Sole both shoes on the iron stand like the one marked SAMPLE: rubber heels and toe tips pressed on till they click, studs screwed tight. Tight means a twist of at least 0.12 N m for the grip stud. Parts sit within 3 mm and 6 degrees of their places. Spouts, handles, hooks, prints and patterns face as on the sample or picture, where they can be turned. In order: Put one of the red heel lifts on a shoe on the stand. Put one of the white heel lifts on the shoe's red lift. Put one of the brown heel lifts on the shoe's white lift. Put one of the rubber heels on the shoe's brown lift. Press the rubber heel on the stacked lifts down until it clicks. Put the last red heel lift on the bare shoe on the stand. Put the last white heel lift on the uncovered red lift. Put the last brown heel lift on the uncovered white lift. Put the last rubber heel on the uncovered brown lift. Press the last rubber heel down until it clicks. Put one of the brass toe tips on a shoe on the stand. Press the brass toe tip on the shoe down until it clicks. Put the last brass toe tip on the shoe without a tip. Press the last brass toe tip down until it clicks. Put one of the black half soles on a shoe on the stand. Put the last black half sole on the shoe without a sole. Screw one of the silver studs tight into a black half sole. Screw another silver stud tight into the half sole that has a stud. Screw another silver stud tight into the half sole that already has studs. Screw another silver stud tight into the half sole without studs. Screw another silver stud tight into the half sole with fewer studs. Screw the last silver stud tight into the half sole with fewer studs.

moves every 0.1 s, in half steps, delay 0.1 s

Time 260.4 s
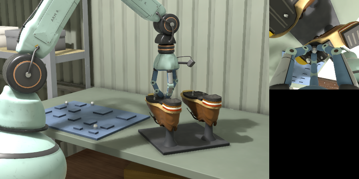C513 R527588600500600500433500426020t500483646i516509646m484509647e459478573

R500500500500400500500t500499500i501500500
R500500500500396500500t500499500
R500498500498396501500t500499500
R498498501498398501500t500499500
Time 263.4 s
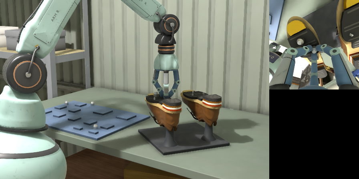C513 R527588599499600500576501435013t500485646i513507646m488508646e460478573

R500500500500604500500
R501500502500602500500
R501500502500600500500
R500500500500600500500
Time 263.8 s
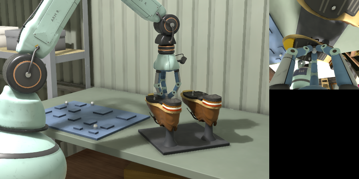C513 R527588600499600500509500400012t500486646i512507646m488508646e460478573

R500500500500590500500
R501500502500580500500
R501500502500568500500
R500502500500558500500
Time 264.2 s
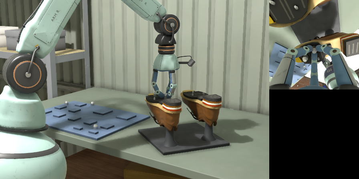C513 R527588600499600500442500418012t500486646i512507646m488508646e460479573

R500502500500548500500m515488491
R501500502500538500500t500509496i488495494m512490492
R501500502500522500500t500508496i489496494m511491493
R501500502500508500500t500509496i488495494m512490492
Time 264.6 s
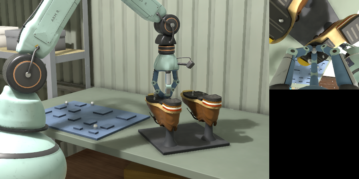C513 R527588599499600500416500446012t500486646i512507646m488508646e460479573

Rt500510495i486494492m514489491
Rt500511495i485493492m515488490
Rt500508496i489494494m511491493
R500500500499494498500t500503499i496498498m504497498
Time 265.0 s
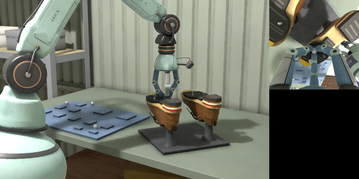C513 R527588599499600500414499449013t500486646i512507645m488507646e460479573

R500500500499488498500t500499500i501501500m499501500
R501500502500474500500t500497500i503502500m498502500
R501498502501456502500t500497500i503501500m498502500
R500498500500434500500
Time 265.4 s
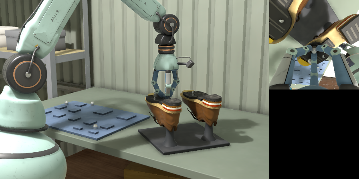C513 R527588600500600500420500440017t500484646i514509646m486509647e460478573

R500498500500414500500i501500500
R498498501500406500500t500499500m499500500
R500500500500406500500t500499500i501501500
R500500500500404500500t500498500i501501501m499500500
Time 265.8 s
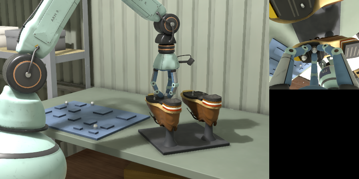C513 R527588600499600500467500406020t500482646i516509646m484510646e459478573

R500500500500406500500m499500500
R499500498500404500500
R499502498500404500500i501500500
R500502500500406500500
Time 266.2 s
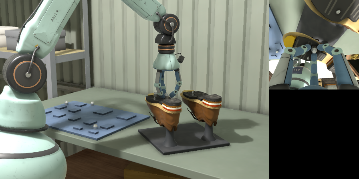C513 R527588600500600500539501408023t500480646i517510647m483510647e459478573

R500500500500408500500
R500500500500420500500
R500502500498434501500
R500502500498462501500
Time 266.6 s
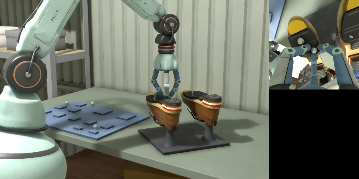C513 R527588600500600501588501452023t500480646i517510646m483510647e459478573

R500500500500488500500
hold
hold
R500500500500504500500t500504500i496498500m504498500
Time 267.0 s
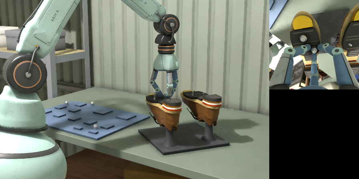C513 R527588599499600500595501468024t500480646i517510646m483510647e460478573

R500500500500508500500
R500500500500510500500t500504500i496498500m504498500
R500500500500512500500t500504500i496497500m504497500
R500500500500524500500t500504500i498499500m500499500
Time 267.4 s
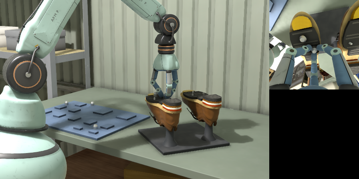C513 R527588599499600500593501463017t500484646i514508647m486508647e460478573

R500502500500542500500t500502499i496498498m504497498
R500502500500566500500t500507496i490495494m510494494
R500502500500584500500t500511494i484491490m516490490
R501500502500590500500t500512494i484491490m517490490
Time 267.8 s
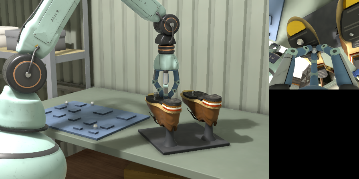C513 R527588599499600500576501435014t500485646i513508647m487508647e460478573

R501500502500592500500m516491490
R500500500502594499500i485492491
R500500500501594497500
R501500502500592500500
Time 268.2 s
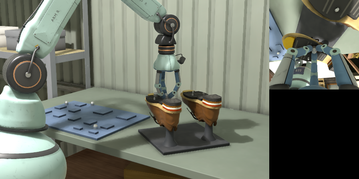C513 R527589599499600501517501401013t500486646i513507646m488508646e460478573

R501500502500590500500
R501500502500582500500
R500500500500574500500
R500500500500564500500
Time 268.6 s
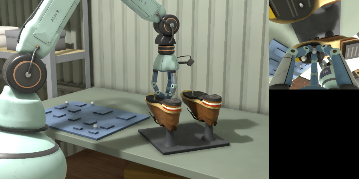C513 R527589600500600500452500412013t500486646i513508646m488508646e460478573

R500500500500554500500
R500500500500546500500
R501500502500536500500m515490491
R501500502500522500500
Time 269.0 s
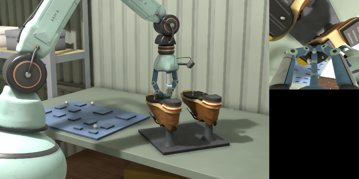C513 R527589599500600500420500441013t500486646i513507646m488508646e460478573

hold
hold
R500500500500494500500t500508496i488494494m511492494
R500498500500486500500t500503499i496498498m504497498
